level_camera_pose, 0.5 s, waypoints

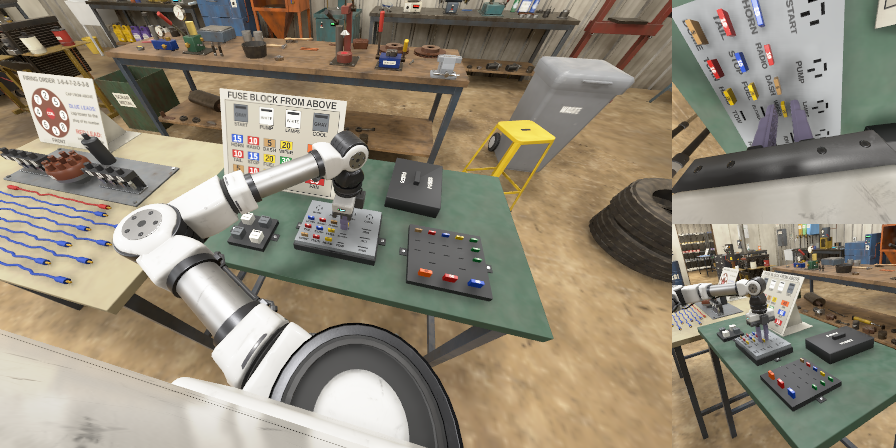R 26 482 408, 0 100 0, 24 0 97, 20. Base. Camera 541, 0 77 64, 100 0 0
R507621352500600500524500597020 B500500500

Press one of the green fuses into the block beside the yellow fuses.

R524615347500600500524500597020
